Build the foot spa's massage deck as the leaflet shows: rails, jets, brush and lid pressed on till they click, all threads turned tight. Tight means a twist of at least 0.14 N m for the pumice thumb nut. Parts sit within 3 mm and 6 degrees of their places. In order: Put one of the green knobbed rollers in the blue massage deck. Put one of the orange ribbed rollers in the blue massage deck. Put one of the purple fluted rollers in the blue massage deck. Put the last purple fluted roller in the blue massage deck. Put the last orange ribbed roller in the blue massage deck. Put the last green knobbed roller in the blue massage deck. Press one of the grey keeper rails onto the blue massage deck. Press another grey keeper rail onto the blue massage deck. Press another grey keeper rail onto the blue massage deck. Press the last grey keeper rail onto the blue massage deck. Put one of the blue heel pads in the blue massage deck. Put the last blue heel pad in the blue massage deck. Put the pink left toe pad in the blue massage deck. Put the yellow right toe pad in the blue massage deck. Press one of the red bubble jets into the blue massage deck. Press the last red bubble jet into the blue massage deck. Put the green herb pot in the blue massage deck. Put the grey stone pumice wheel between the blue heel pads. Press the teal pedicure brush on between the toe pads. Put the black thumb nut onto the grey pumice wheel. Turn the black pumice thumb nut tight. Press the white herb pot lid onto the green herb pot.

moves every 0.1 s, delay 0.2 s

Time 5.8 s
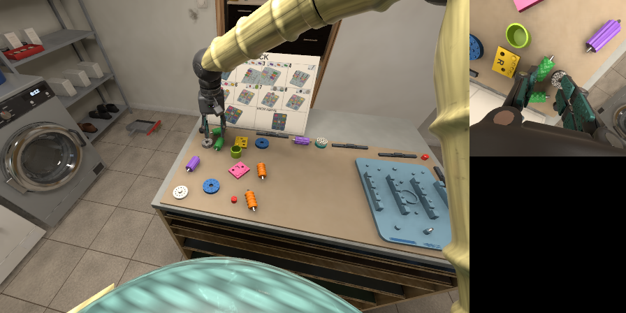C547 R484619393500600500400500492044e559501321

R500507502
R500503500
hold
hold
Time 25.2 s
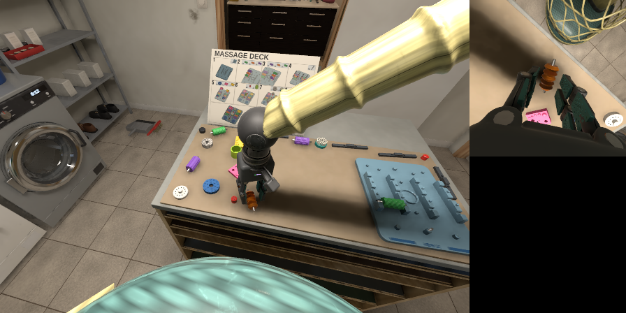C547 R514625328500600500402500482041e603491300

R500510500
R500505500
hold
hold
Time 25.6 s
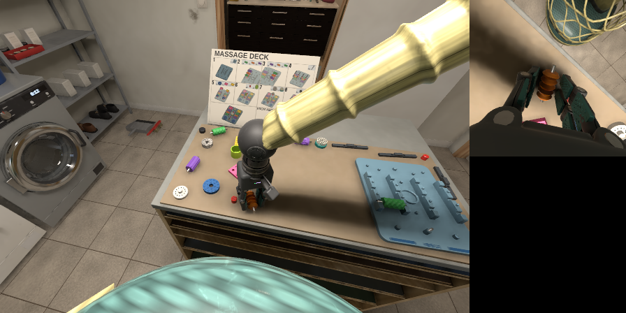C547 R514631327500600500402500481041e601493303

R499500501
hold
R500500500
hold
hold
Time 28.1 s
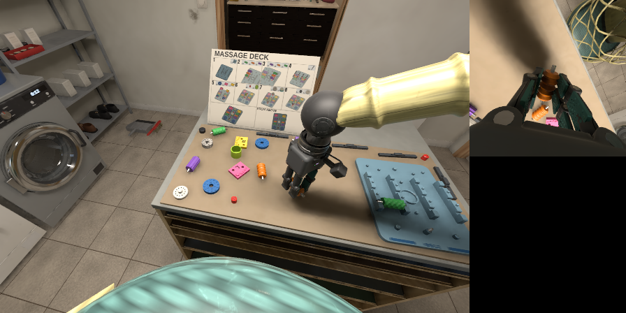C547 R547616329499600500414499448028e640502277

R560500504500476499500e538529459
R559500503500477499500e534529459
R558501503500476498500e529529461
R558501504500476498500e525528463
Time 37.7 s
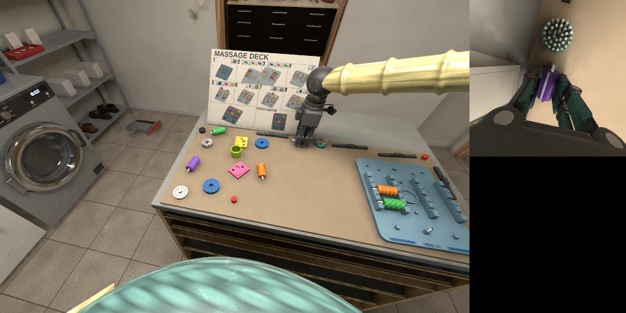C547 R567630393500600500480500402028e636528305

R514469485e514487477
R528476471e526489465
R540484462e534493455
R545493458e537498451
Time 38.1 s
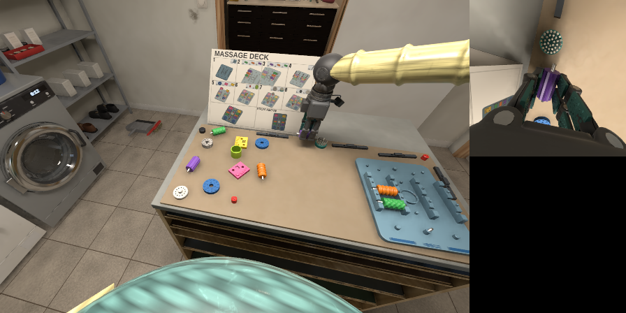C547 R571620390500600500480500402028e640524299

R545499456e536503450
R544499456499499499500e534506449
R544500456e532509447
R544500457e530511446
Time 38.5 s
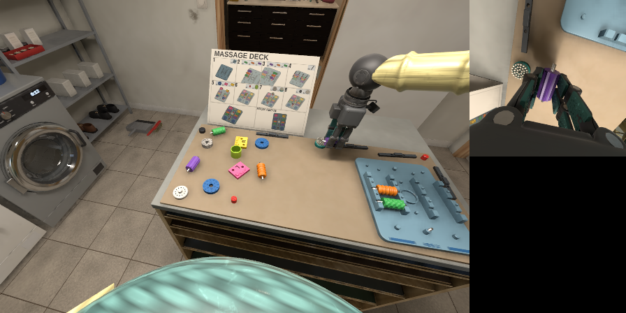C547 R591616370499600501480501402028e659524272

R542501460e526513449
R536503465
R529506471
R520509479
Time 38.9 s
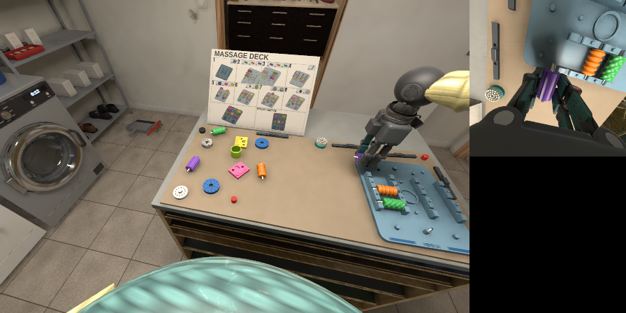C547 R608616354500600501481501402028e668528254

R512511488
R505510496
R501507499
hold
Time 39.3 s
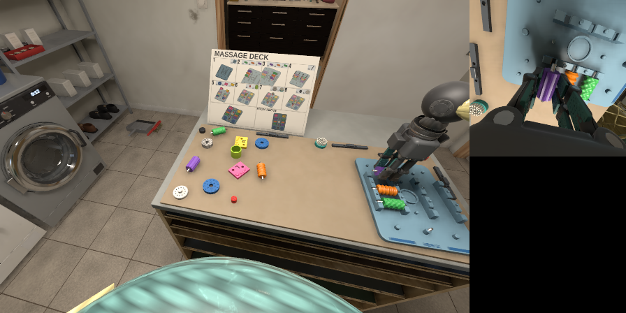C547 R617620344500600500481500402028e674533242

R499500500
R499499501
hold
hold
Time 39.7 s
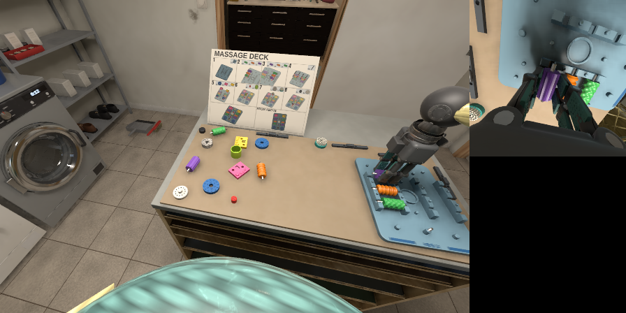C547 R618622344500600500481500402028e674533242

R499500500
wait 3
R499500500500499500500
R499503500
R499505500e502505501
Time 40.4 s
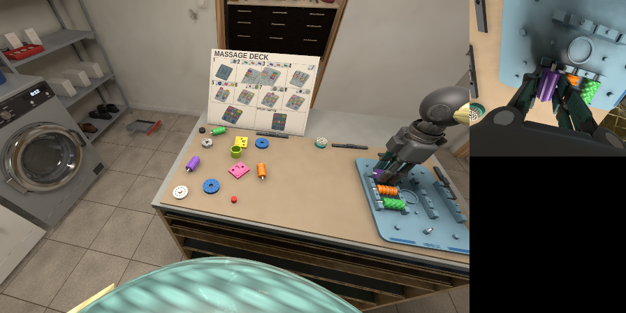C547 R617622344500600500481500402028e674533243

R499505500
R500505500
R499505500
R499504500
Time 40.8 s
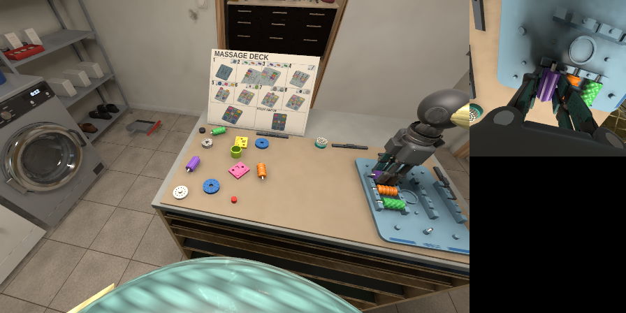C547 R617624344500600500482500402028e674534243

R500504500
R500505500
R499505500
R499503500
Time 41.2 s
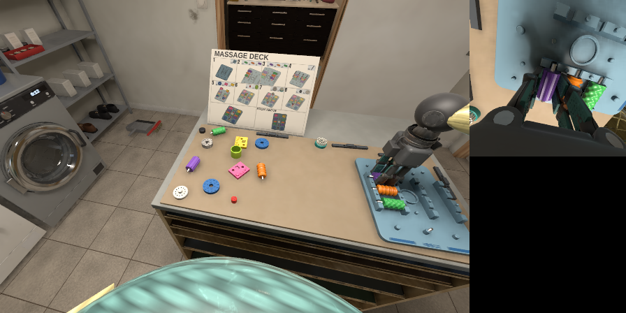C547 R617626344500600500482500402028e674535244

hold
hold
R500501500500500500510
R500501500500500500505
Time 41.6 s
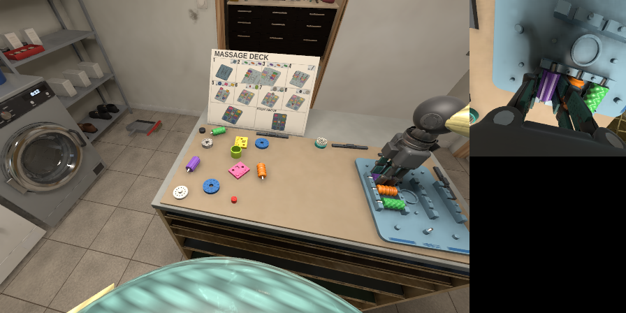C547 R617627344500600500482500402028e674535244

hold
hold
R499496500
R499491500
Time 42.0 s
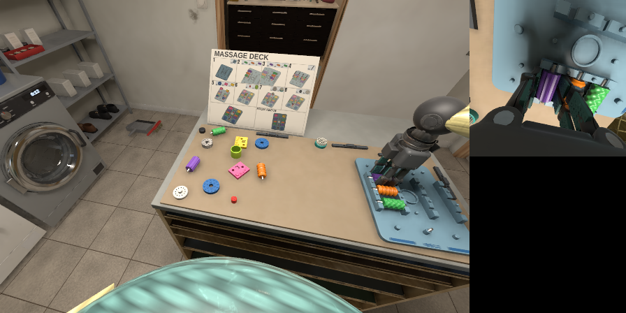C547 R617628344500600500482500402033e674535244

R497481501
R493470501e497490497
R479469502500498499500e493486505
R458476504500496500500e486480520
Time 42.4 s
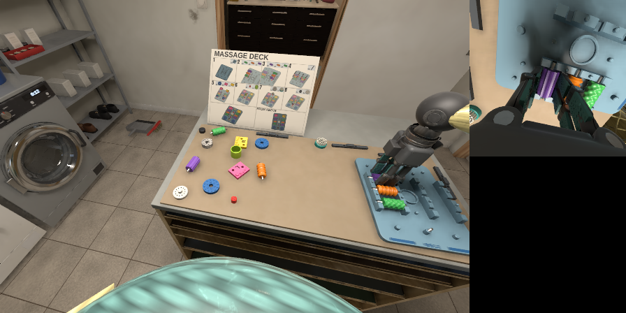C547 R617624344499600500482500402033e674534243

R443486507500491500500e481479534
R438495507500486500500e479482540
R437501506500483500500e477485544
R438503507500481500500e475488545
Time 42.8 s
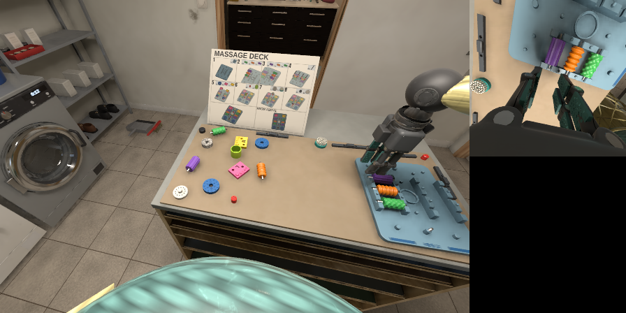C547 R598613346500600501492501400033e666524255

R436503507500480501500e472490546
R435502507500480501500e469491547
R435502507500481501500e467492547
R435503507500481501500e465495547
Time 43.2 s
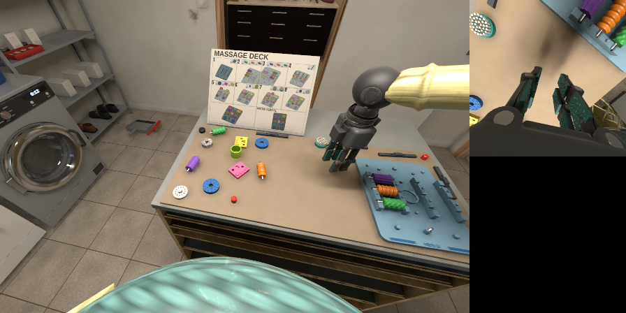C547 R574613349501600500517500401033e657519271

R436503507500481501500e463497545
R437502507500480501500e460499544
R436502507500480501500e458500542
R436502507500481501500e456502541
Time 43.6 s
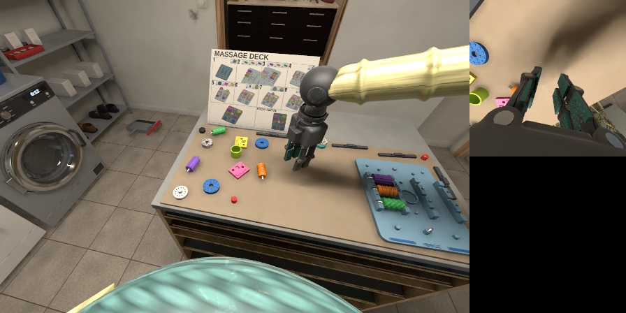C547 R542614352501600500548500412033e636516296

R436503507500481501500e455504539
R436502507500481501500e454506537
R436502507501481501500e452508535
R437502508501481501500e451509532
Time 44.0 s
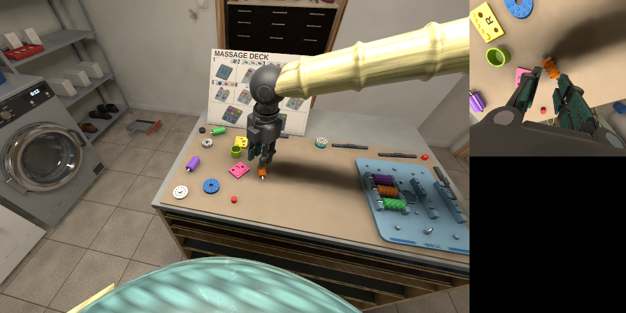C547 R518615355501600500568499427033e621516310

R437503507500481501500e450511530
R438503507500481501500e450512527
R442503506500485501500e453511522
R449504506501490501500e456509517
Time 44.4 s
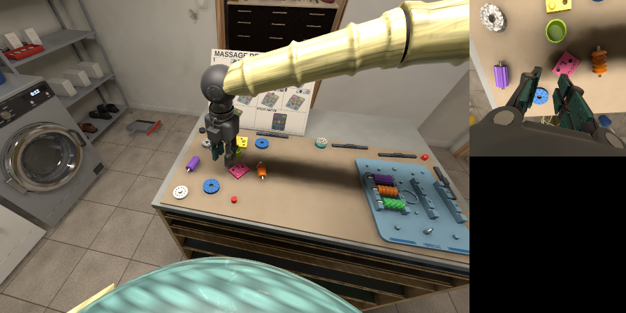C547 R490616358501600500586499450033e599520324

R459506505501494501500e464509513
R469509504e472509510
R481510503e483508507
R492510502
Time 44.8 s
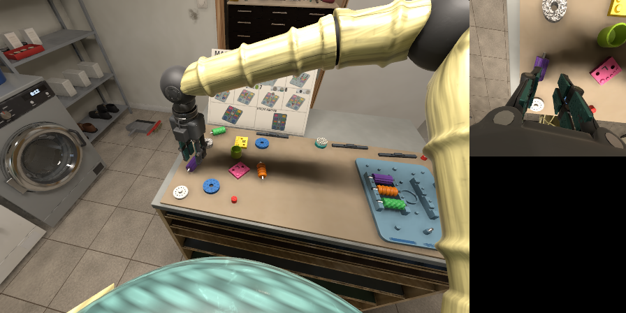C547 R468618360500600500594499465033e579524332

R499507501
hold
hold
hold
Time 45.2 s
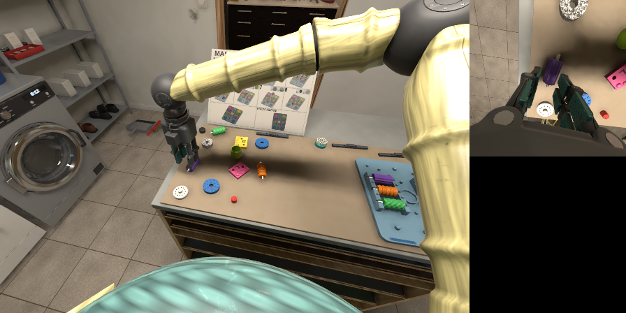C547 R463622361500600500594500465033e574526335

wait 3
R501500500
hold
hold
R500500499
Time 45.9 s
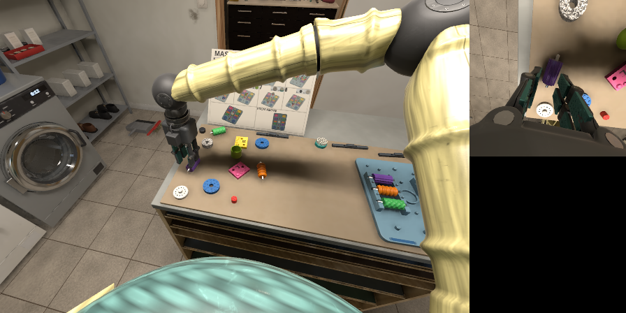C547 R463622361500600500594500465033e574526334

hold
hold
R502502502500501500512
R504506504
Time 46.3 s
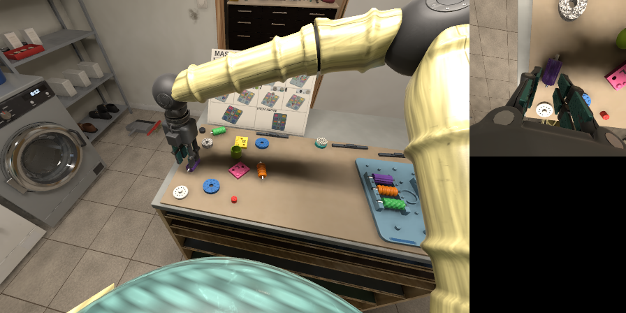C547 R464622361500600500594500465033e574526334

R506511506500502500500
R506515507500502500500
R504516504
R501514501500501500500e500509504
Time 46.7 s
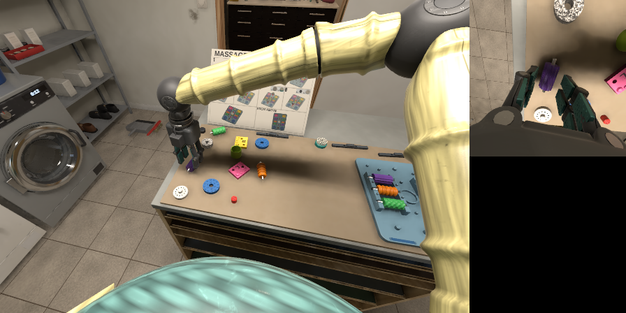C547 R466626363500600500593500463045e575527335

R500509500
R500505500
R500502500
R500501500
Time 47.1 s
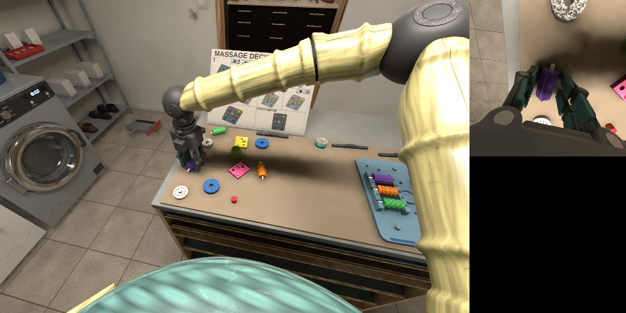C547 R466631364500600500592500462045e575531336

hold
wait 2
R500500500500500500474
hold
hold
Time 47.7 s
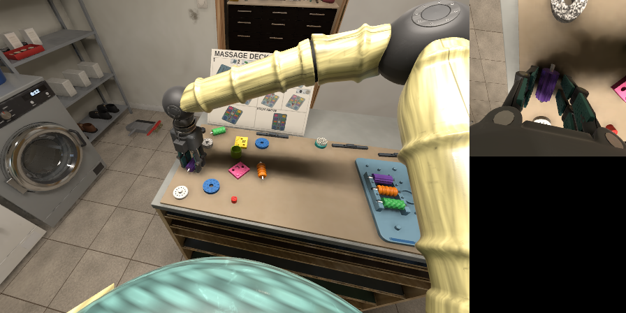C547 R466631364500600500592500462045e575531336

hold
hold
hold
R500497499
R500491499
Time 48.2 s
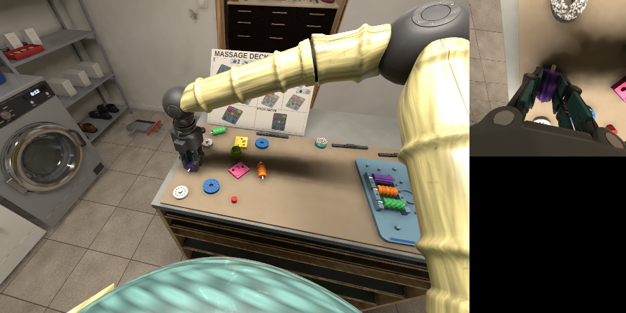C547 R466631364500600500592500462028e575531336

R502482499
R505473499e509488493
R518470495e521485489
R537475490500502500500e537484484
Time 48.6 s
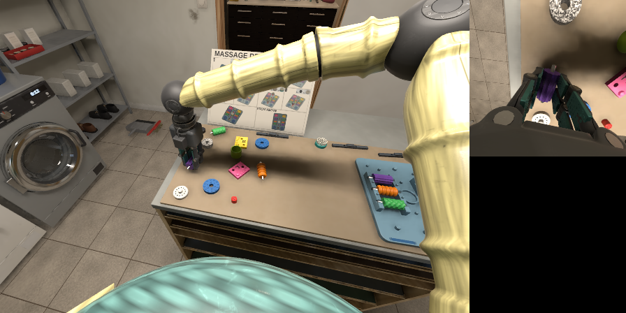C547 R467626364500600500592500462028e576529335

R551484487500506500500e548486480
R557492486499510500500e551489477
R559498485499512499500e551490474
R559500484499514499500e550491472
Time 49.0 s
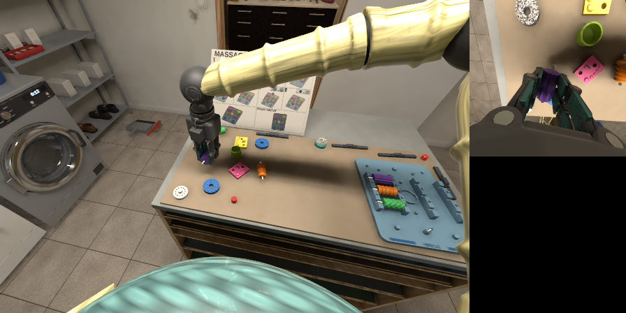C547 R484617359499600501590501456028e591522328

R559500484499515500500e550492469
R560500485499515500500e549494466
R561500485500515499500e549496463
R560500485500515499500e546498462
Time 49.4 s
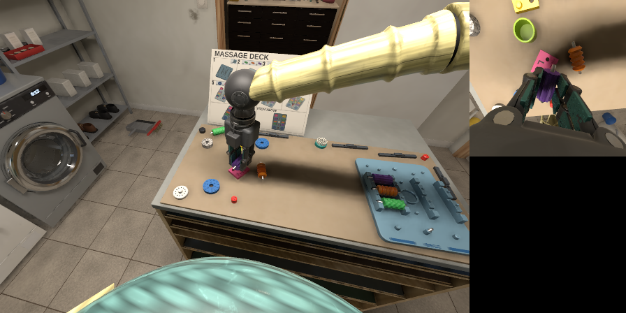C547 R510616352499600500579501438028e614518316

R559500485499515499500e545498460
R559500484499515499500e544501457
R559501484499515499500e543503454
R560500485499515499500e541505452
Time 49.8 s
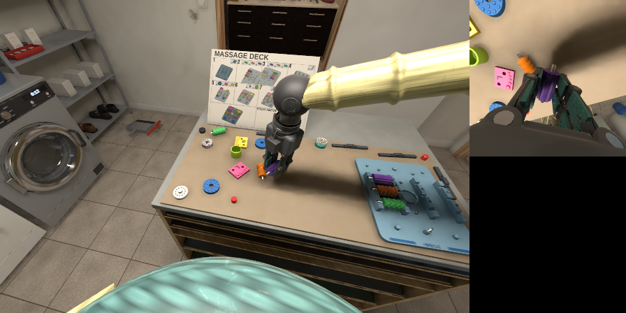C547 R539616344499600501561501420028e640517293

R559500485500515499500e539508450
R559500485500515499500e537510448
R560500485499515499500e534512447
R560500485499515499500e532514446
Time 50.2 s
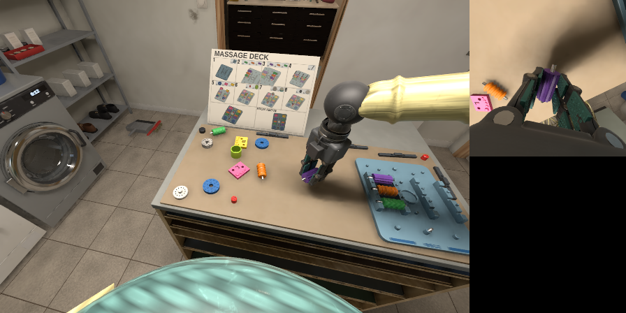C547 R565616338499600501541501409028e658521271

R559500485500515499500e529518445
R560500485500515499500e526520444
R560500484499515499500e523522445
R560499485499515499500e520524447
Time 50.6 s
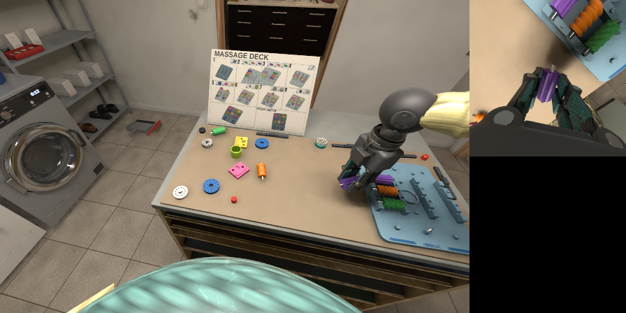C547 R588616332499600501523501403028e669527252

R560500485499515499500e516526449
R559500485500515499500e513527450
R558500485500514498500e511529453
R558500485499513498500e508529458
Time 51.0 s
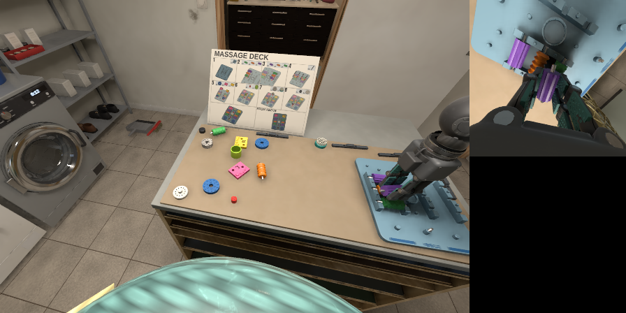C547 R614616325498600500500500400028e678538228

R553501486499510499500
R547503488499506499500
R537505491500503499500
R526509494
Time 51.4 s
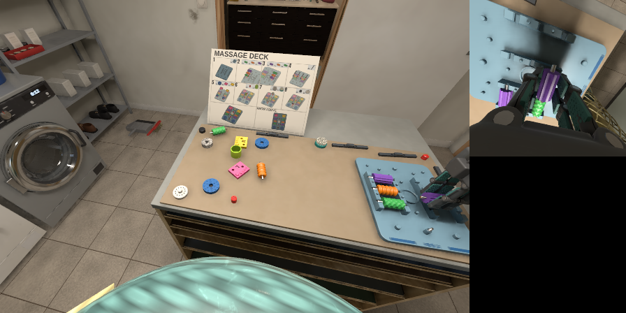C547 R637617319499600501484500401028e682551208

R516511496
R507510498
R501506499
R499502501
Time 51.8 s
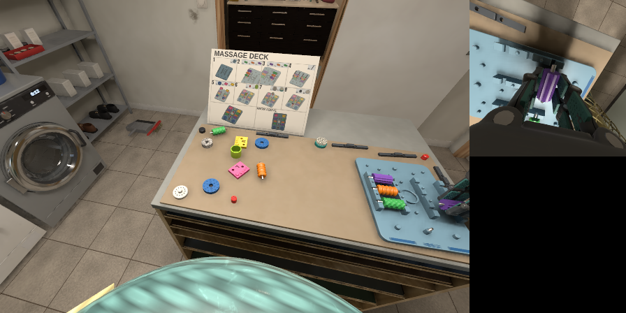C547 R648621316499600501482500402028e682558201

hold
hold
R499500500
hold
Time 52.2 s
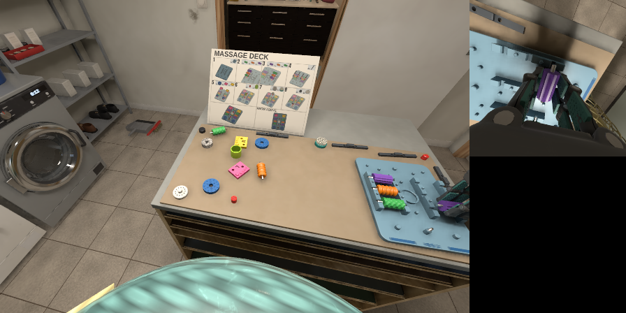C547 R648622316500600501482500402028e682558201

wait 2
R499500500
R498502500
R498504499
R499505499
R499505500
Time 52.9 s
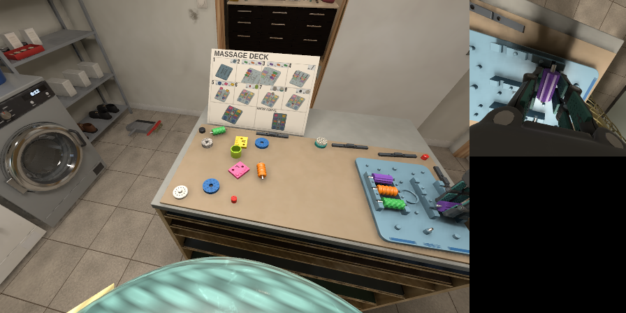C547 R647623316500600500482500402028e682558201

R499504501
R499504500
R500504500
R500504500500501500500
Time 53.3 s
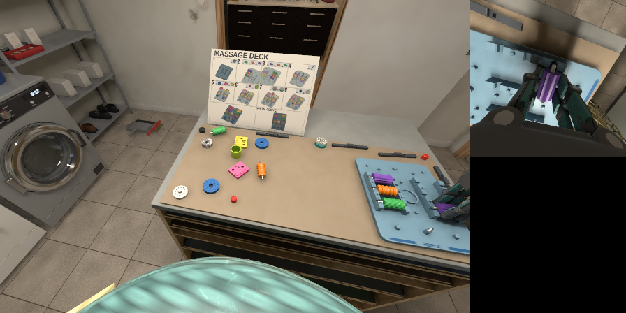C547 R647625316500600500482500402028e683559201

R499505500
R499504500
hold
hold
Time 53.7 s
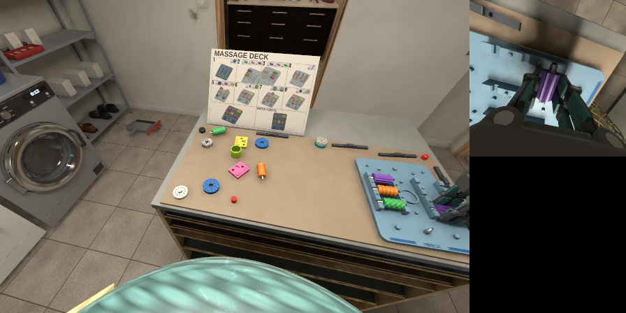C547 R647627316500600500481500402028e683559201

R499501500500500500510
R499501500500500500505
hold
hold
R500498500
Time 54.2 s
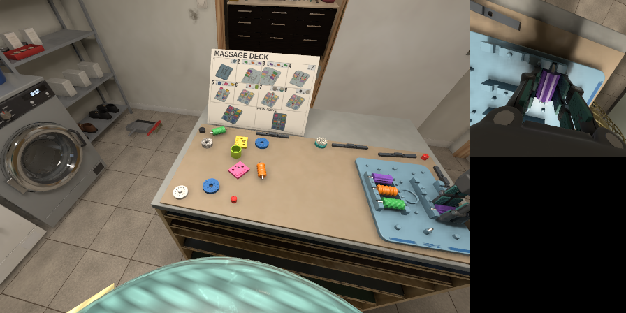C547 R647628316500600501481500402037e683559201

R500494500
R499488500
R496477501
R491469503
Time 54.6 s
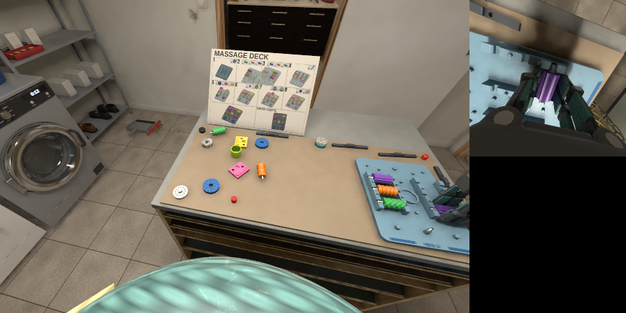C547 R648627316500600500481500402033e683559201

R475470509500502499500e498480517
R457478515500506500500e497472529
R447489519499512500500e494465541
R443497520499517500500
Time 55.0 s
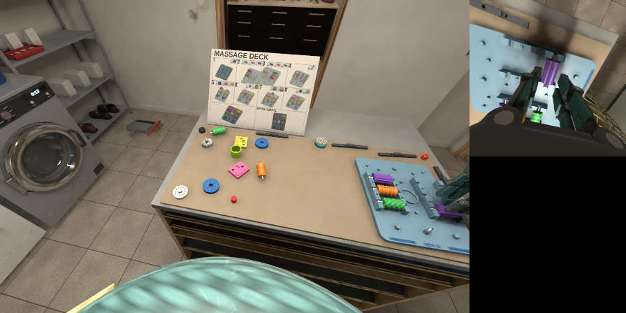C547 R642615318500600501480501402033e682554204

R442501520500519501500
R442502520501520501500e486466548
R442503520501520501500e482468552
R441503521500520501500e479469554
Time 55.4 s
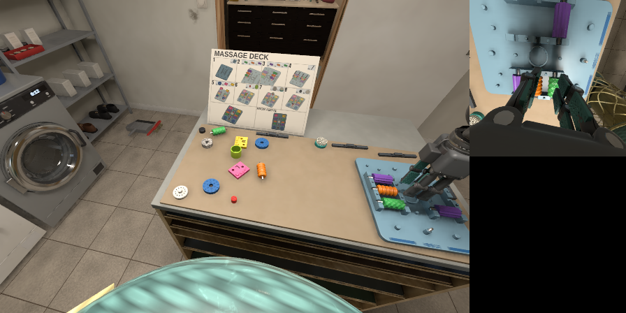C547 R616613327501600500455500411033e676534229

R441502521500520501500e475471555
R441503521501520501500e471472554
R442502520501520502500e467475553
R442502520500520502500e464476552
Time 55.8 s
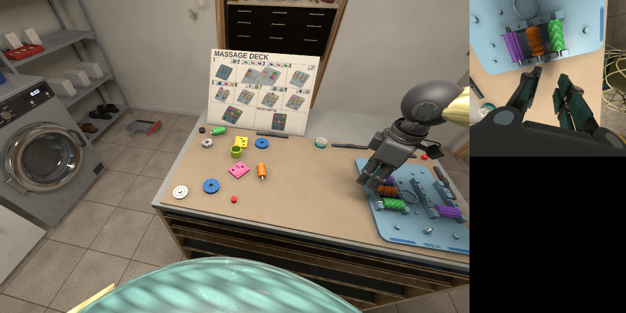C547 R593614335501600499433500426033e668523248

R442502521500520501500e461478551
R441503521501520501500e458480549
R441503520501520501500e455481546
R443502520501520501500e453483544
